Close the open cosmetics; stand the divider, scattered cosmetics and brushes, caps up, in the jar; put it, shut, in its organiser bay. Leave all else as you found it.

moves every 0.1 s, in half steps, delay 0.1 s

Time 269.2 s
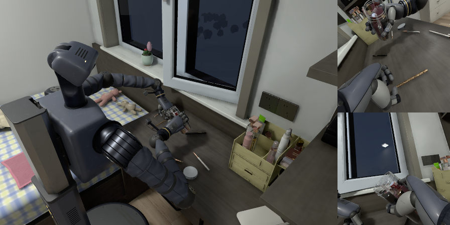C534 R515683508521535591577437506036t515522625i520581627m504563625r488577621l472582609e518692389 L494713542493599492429500571009t518470606i518436608m506456574r490460566l479461559e413644539

Rr500496499l500493501 L500526500e511510494
L500514500501500498500
Rr500498500
Rr500504501 L498502499500500500500
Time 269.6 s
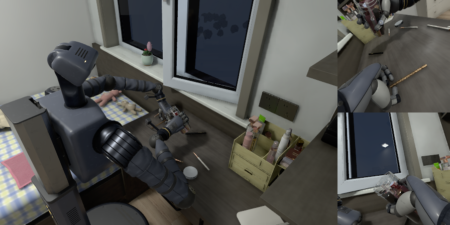C534 R515682507521535591577437506036t515522625i520581627m504563625r488574621l472582609e518692389 L494718542493599493430500572009t518470606i518436608m506456574r490460566l479461559e414646538

Lt499496500i500504500
Li500505500
Rr500496499 Lt500496500
Rr500493499 Li500505500
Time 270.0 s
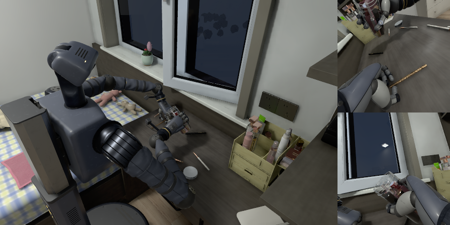C534 R515682507521535591577437506036t515522625i520581627m504563625r488578622l472582609e518692389 L494718542493599493430500572004t517467606i518440608m506456574r490460566l479461559e414646538

Rr500497500 L499502502t500498500i500505500
Rr500504501 Lt500498500i501505500
Lt500498500i501505500
Lt500497500i501504500
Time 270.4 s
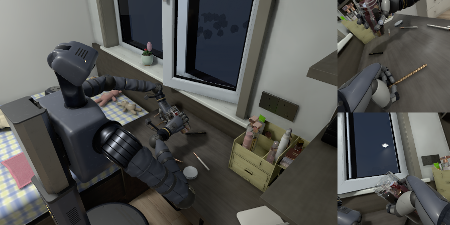C534 R515682507521535591577437506036t515522625i520581627m504563625r488575621l472582609e518692389 L494718542493599493430500572000t518464606i519445608m506456574r490460566l479461559e414646538

Rr500499500 Lt500501500i500500499
Rr500496499 Lt500498498i500502498m500500499r500500499l500500499
Lt501495497i501505497m500500497r500500497l500500497
Rr500502500 Lt500498499i500503499
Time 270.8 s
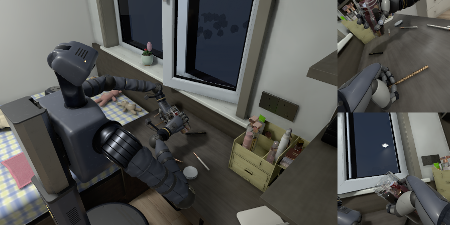C534 R515682508521535591577437506036t515522625i520581627m504563625r488576621l472582609e518692389 L494718542493599493430500572000t517464606i519446607m506456574r490460566l479461559e414646538

Lt500496499i500504499m500500497r500500497l501500497
Li500505498m500500497r500500497
Rr500498500l501493500 Lt501495498m500500497l501499498
Rr500495499 Lt501494498i501506497m500500497r500500497l500499498
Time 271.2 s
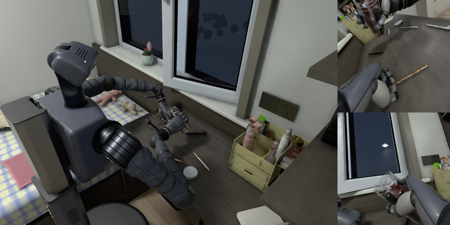C534 R515682507521535591577437506036t515522625i520581627m504563625r488578621l472582609e518692389 L494718542493599493430500572000t517463606i519447607m507456570r490460562l479461556e414646538

Rr500497500
Rr500503500l501495501 Lt501493497m500500497r500499497l500500498
L500500500
R498502495498506499500 L500490500m500500497r500499498l500499498
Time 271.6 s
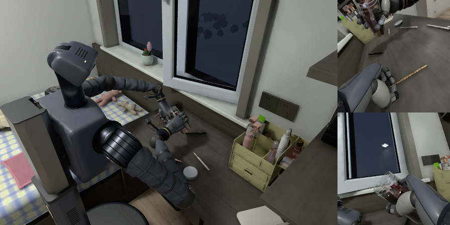C534 R515682507521535591577437506035t515522625i520581627m504563625r488575621l472582609e518692389 L494718542493599493430500572000t518463606i519447608m507456567r490460559l479460553e414646538

R494502489498514499500t499531493i501490501r500497500l500492501 L500478500
R490502484500522500500r500493499 L500464500
R486502483501528498500i501489500m500491497r500497500 L498452499i502507496m500499499r499499499l500499499
R484504482501536498500r500504501 L488430497506496496500e459450523
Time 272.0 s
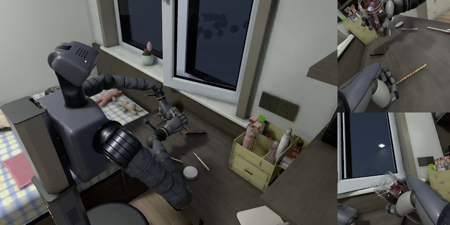C534 R514683505530535589578437499038t515521625i520584628m504563625r488574621l472582609e514695391 L494714542493599493430500572000t518463606i519447608m507456564r490459557l478459551e413644539

R487504481500540500500i500486500m500490497r500507501 L476414494514490493500e429426531
R486504483500536500500i500489500r500504500 L466404489525484489500r500499499
R487504485499530497500m501490496r500497499 L462402483531478485500
R491504485498524499500r500492499 L463404479533474484500
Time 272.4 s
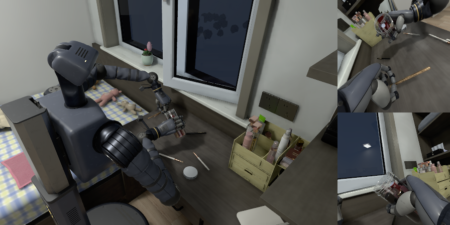C534 R512684501553535577574436478037t514521625i520582628m504563626r488579622l472582609e502701398 L490696541498600504425496566000t518463606i521447608m507455563r490458556l478458551e400629545

R495502487500518500500 L469410477533470486500e432404495
R497502492500510500500r500504501 L473418477530470487500e449406486
R499500497500504500500t500532492i501489500m500490496r500508501l501492501 L479424479528470491500
R500500500r500505500l501493501 L482428481526466492500
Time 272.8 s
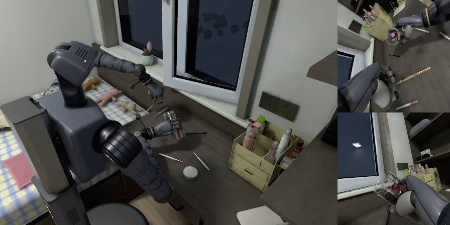C534 R511685498563535569570436468036t515521625i520582628m504563625r488574621l472582609e496704402 L483676538506595529412491547000t518463606i521447608m507455563r490457556l478458551e384609545

Rr500498499 L487430481525462489500
Rr500492499 L494430480525456489500
L501428478525448487500
Rr500503501 L513434477524442485500
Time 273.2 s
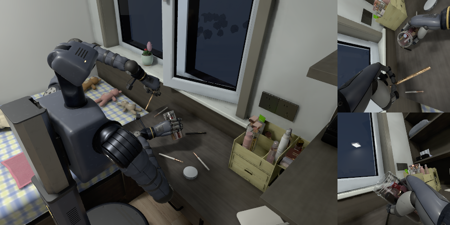C534 R511685498564534569569436468036t515522625i520581627m504563625r488575621l472582609e496704402 L480660535501587549402492518000t518463606i521447608m507455563r490457556l478458551e382595540

Rr500507501l501492501 L525444474522438481500e586444460
Rr500505500l501493501 L539462472516438479500e610454451
Rr500499500 L550482468514442478500e621472447
Rr500492499 L546504466510458483500t502494497i499507495r500499500
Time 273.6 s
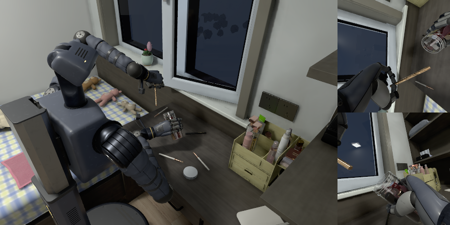C534 R511685498564534569570436468036t515522625i520581627m504563625r488579622l472582609e496704402 L484648530488579560404506473000t518463606i521447608m507455563r490457556l478458551e399583532

L537520471505478489500
Rr500503500 L519518482502490495500
Rr500508501 L505508494
Rt500531493r500505501
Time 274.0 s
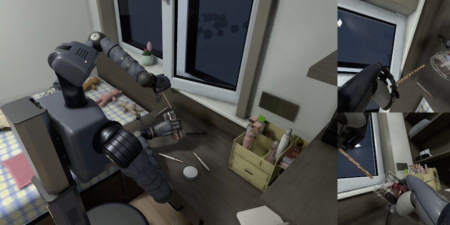C534 R511685498564535569570436468036t515522625i520581627m504563625r488573621l472582609e496704402 L492650524483578561413517454000t519463606i519447608m507455563r490457556l478458551e416584524

Rr500498500
Rr500492499
Rr500496499
Rr500503500
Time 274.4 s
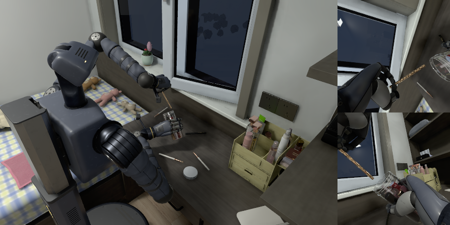C534 R511685498564534569570436468036t515521625i520581627m504563625r488575621l472582609e496704402 L492650524482578561413517453000t519463606i519447608m507455563r490457556l478458551e417584524

hold
hold
Ri500490500r500499500
Rr500496499
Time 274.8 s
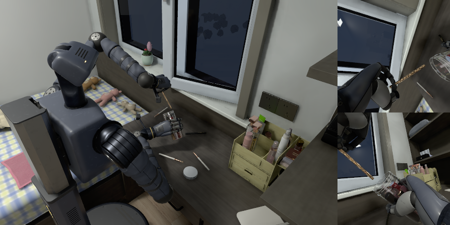C534 R511685498564534569570436468036t515521625i520581627m504563625r488577621l472582609e496704402 L492650524483578561413517454000t519463606i519447608m507455563r490457556l478458551e417584524

hold
Rr500502500
hold
L500500500497504503500
Rr500498500 L502500501492510507500
Rr500495500 L504502502490512508500
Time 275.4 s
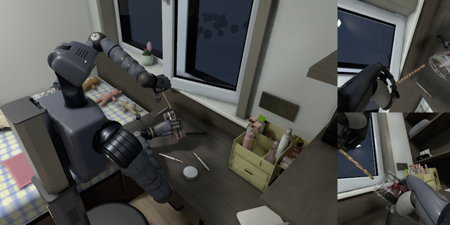C534 R511685498564534569570436468036t515521625i520581627m504563625r488578621l472582609e496704402 L492650524483578560412514455000t519463606i519447608m507455563r490457556l478458551e416584525

L503504499489512506500
Rr500503500 L503502499492508503500
hold
hold
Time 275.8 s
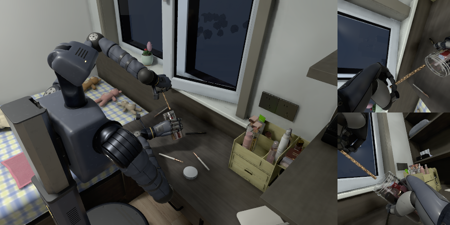C534 R511685498564534569570436468036t515521625i520581627m504563625r488576621l472582609e496704402 L493651524483581556408508461000t519463606i519447608m507455563r490457556l478458551e413585527

Rr500499500
Rr500494499
hold
Rr500503501
Ri501489500r500507501
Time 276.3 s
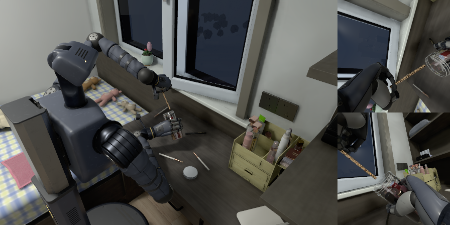C534 R511685498564534569570436468036t515521625i520581627m504563625r488573620l472582609e496704402 L493651524483581556408508461000t519463606i519447608m507455563r490457556l478458551e413585527

Ri501490500r500505501
Rr500498500
Rr500493499
L499502497502500501500
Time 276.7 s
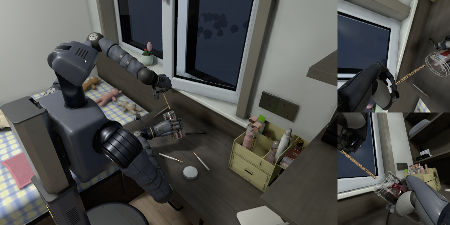C534 R511685498564534569570436468036t515521625i520581627m504563625r488578622l472582609e496704402 L493651524483581556408508461000t519463606i519447608m507455563r490457556l478458551e413585527

Rr500503500 L501504494
Ri500489500r500507501 L503508493501500503500
Ri500490500r500505501 L505510494
Rr500497500 L506512492t500494497
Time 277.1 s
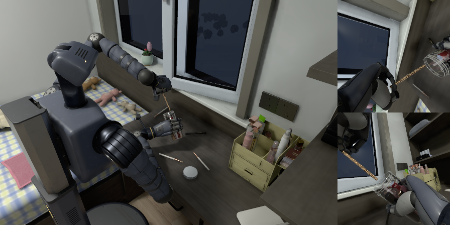C534 R511685498564534569570436468036t515521625i520581627m504563625r488577621l472582609e496704402 L493652523483581556408507461000t519463606i519447608m507455563r490457556l478458551e415585527

Rr500492499 L508514488
Rr500496499 L510516487
Rr500504500 L511518485e520502489
L512520483
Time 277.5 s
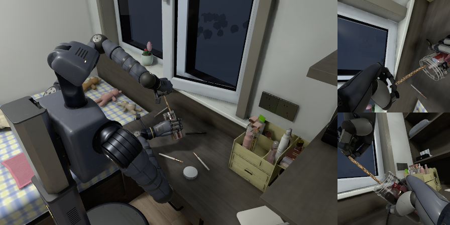C534 R511685498564534569570436468036t515521625i520581627m504563625r488573621l472582609e496704402 L495655520482581556408507461000t518463606i519447608m507455563r490457556l478458551e418587526

L512520483
Rr500496500 L510520483
Rr500493499 L509520484
Rr500497500 L510522483
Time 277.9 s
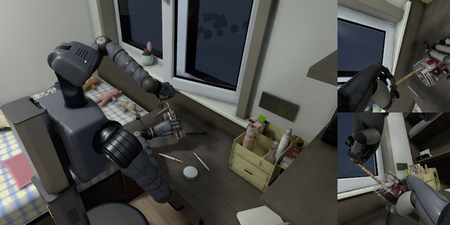C534 R511685498564534569570436468036t515521625i520581627m504563625r488577621l472582609e496704402 L498659517482581556408507461000t518463606i519447608m507455563r490457556l478458551e423588524

Rt499532492r500504500 L510522483
L512522483
L512520483
Rr500497500l500493501 L513522482
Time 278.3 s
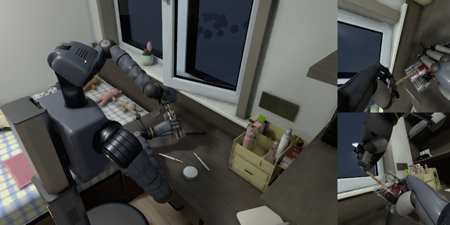C534 R511685498564534569570436468035t515522625i520581627m504563625r488578621l472582609e496704402 L500665513482581556408507461000t518463606i519447608m507455563r490457556l478458551e429592521

Rr500494499 L511524481
Rr500497500 L510522483
Rr500504501 L509518484
L507512490
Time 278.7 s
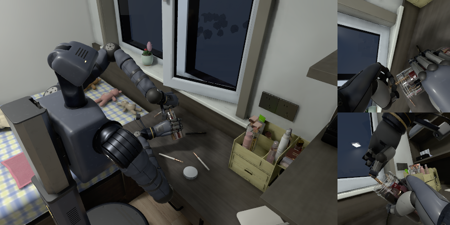C534 R511685498564534569570436468035t515522625i520581627m504563625r488573621l472582609e496704402 L503669509482581556408507461000t518463606i519447608m507455563r490457556l478458551e433595519

hold
Rr500499500
Rr500496499l501493500 L497498501
hold
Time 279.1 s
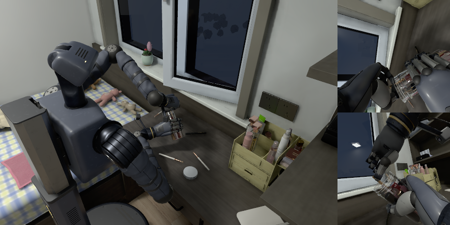C534 R511685498564534569570436468035t515522625i520581627m504563625r488578622l472582609e496704402 L504671508482581556408507461000t518463606i519447608m507455563r490457556l478458551e435596519

Rr500502500
Rl501495501
hold
Rt499531493r500498500
